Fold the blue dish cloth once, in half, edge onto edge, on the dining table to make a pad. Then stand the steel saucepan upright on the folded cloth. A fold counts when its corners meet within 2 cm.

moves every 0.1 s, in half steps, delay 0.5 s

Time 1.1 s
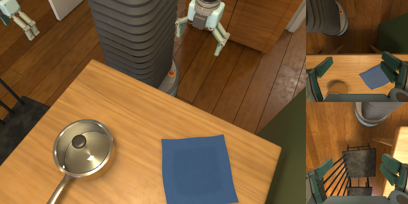C561 R377658413500600500587500451120e406617464 L534640378500600500587500451120e582567411

hold
L499496484497496503500
L499490460491492505500
L495480430486484508500
L491470402481478515500
L486466388480474519500
L479464383480474519500
L473464386481474518500
L470460389484474515500
L467456388485472511500
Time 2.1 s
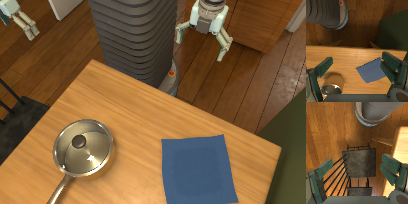C561 R377658413500600500587500451120e406617464 L533635365493599491592503460120e580578412

L463454393487472507500
L460446398490472501500
L458438408495474491500
L456430423496478481500
L455418443500480473500
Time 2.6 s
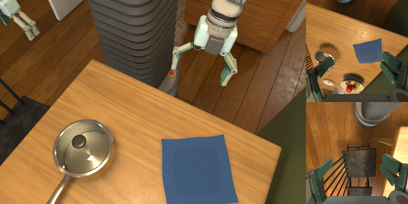C561 R378658413500600500587500451120e406617464 L525624331481595475598515485120e558594399

L462418465501486472500
L471428483499494476500
L485452495498496483500
L496478498497498491500
hold
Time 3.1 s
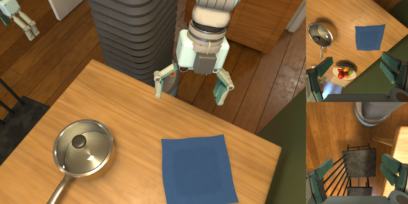C561 R378658413500600500587500451120e406617464 L515608312495596473600506503120e525580381

L501502499499500499500
hold
hold
R499502501 L500500500
R499508501e500508500 L500506500e500506500
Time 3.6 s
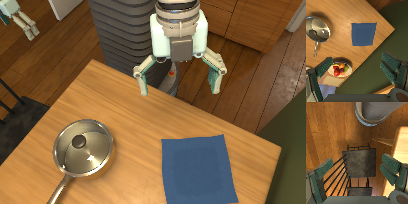C561 R377658413500600500587500451120e406617463 L511598310508596473600493506120e515569378

R501516501e500518500 L500516500e500516500
R501526501e500530500 L500526500e500528500
R500532500e500536500 L500532500e500534500
R500540500e500542500 L500540500e500542500
R500546500e500542500 L500546500e500546500
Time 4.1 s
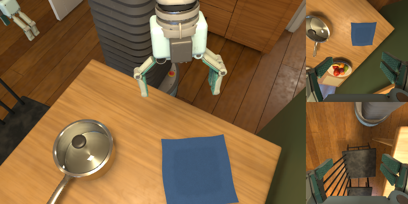C561 R377660413500600500587500451120e406617464 L511599310509596473600493507120e515570379

R500550500e501542501 L501550501e501548501
R500548500e501542501 L501548501e501546501
R500542500e500542500 L500542500e500542500
R500538500e500542500 L500538500e500538500
R500540500e500542500 L499540501e500540500
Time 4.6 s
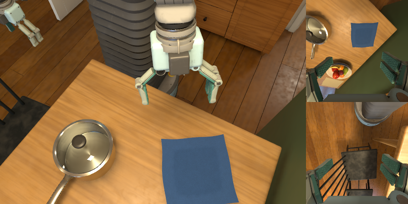C561 R377671413500600500587500451120e406627464 L511610310509596473600493507120e515580379

R500542500e500542500 L499540501e500542500
R500542500e500542500 L500540500e500542500
R500538500e500542500 L501538501e500540500
R501538501e500542500 L501540501e500542500
R501542501e500542500 L500542500e500542500
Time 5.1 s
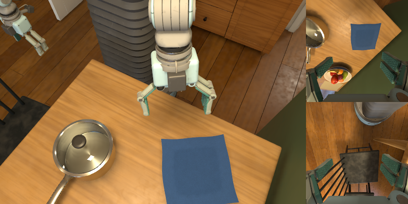C561 R377681413500600500587500451120e406639464 L511621310509596473600493507120e515592379

R500542500e500542500 L500542500e500542500
R500542500e500542500 L500542500e500542500
R499540501e500542500 L500540500e500540500
R499542501e500542500 L499542501e500542500
R500540500e500540500 L499540501e500542500
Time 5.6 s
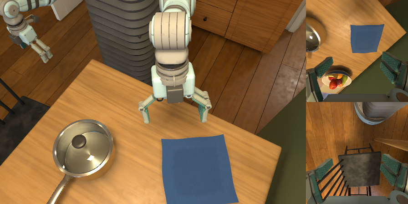C561 R378694413500600500587500451120e406650464 L511634310509596473600493507120e515603379

R500540500e500540500 L500540500e500540500
R500538500e500540500 L501538501e500538500
R500538500e500540500 L501538501e500540500
R500540500e500542500 L500540500e500540500
R500542500e500542500 L500542500e500540500
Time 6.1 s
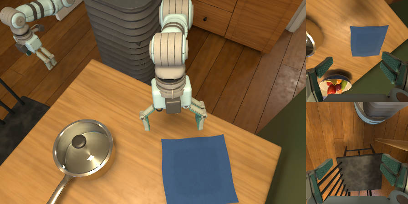C561 R377704413500600500587500451120e406661464 L511644310509596473600493507120e515615379

R501544501e500544500 L500544500e500544500
R501540501e500542500 L500540500e500542500
R500542500e500542500 L500540500e500542500
R500542500e500542500 L500542500e500542500
R500542500e500542500 L500542500e500542500
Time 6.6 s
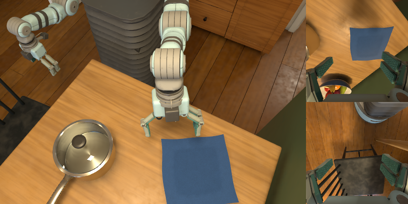C561 R377717413500600500587500451120e406673464 L511656310509596473600493507120e515626379

R500536500e500540500 L499536501e500538500
R500530500e499540499 L500530503e499534499
R500520500e499530499 L501520501e499524499
R500512500e499516499 L500512500
R500504500
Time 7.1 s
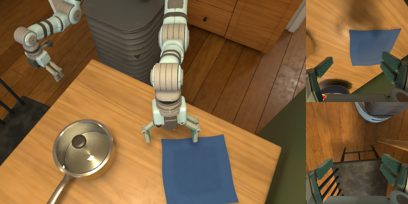C561 R377727413500600500587500451120e406684464 L511666309509596473600493507120e515637379

hold
hold
hold
L499510487494500497460
L495520474489502494460
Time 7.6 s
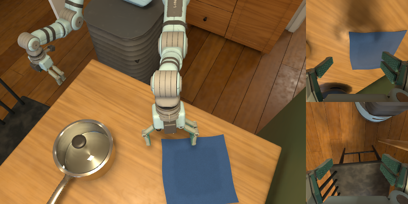C561 R377731413500600500587500451120e406691463 L511671310509596473600493507120e514643378

L493532460482502489460
L491540449475502488460
L489546447474502486460
L489548453476502489475
L493544471483502494500
L498538489
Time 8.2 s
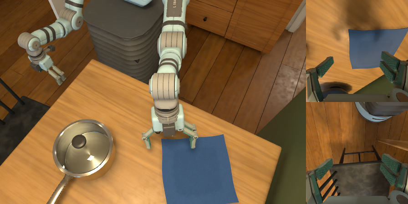C561 R378732413500600500587500451120e406690463 L511675305513593466599489506096e513644379

L500522497
hold
hold
hold
L500506500
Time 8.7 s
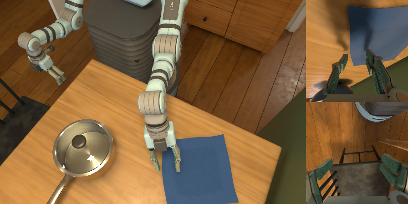C561 R377732413500600500587500451120e406690463 L509687295519586452598482507050e510650381

L500512500
L499514501
L500510500500500500496
L503506500
L508506500501500499492
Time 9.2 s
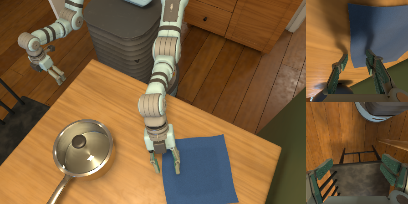C561 R377732413500600500587500451120e406690463 L509688295519585451598482507050e510651381

L511504500
R500500500 L514502501501500499490
L511500500
L506496500500500500494
L503492500
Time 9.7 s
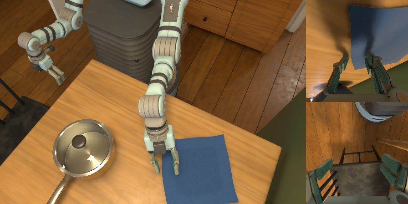C561 R377732413500600500587500451120e406690464 L509690295519585451598482507040e510652381

L503490500500500500493
L503490500
L503492500500500500495
L501492499
L501494499
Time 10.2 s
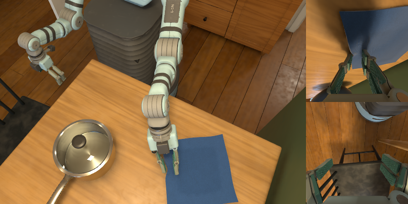C561 R377732413500600500587500451120e406690464 L511689295519585451598482507026e512653381

hold
hold
L500500500500500500496
hold
L500500500500500500494
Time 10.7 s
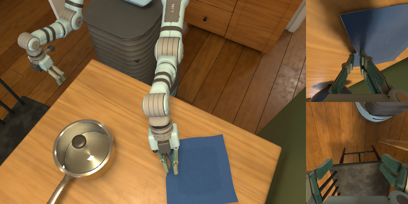C561 R377732413500600500587500451120e406690464 L512687295519585451598482507015e512651380

L500500500500500500494
hold
hold
hold
hold
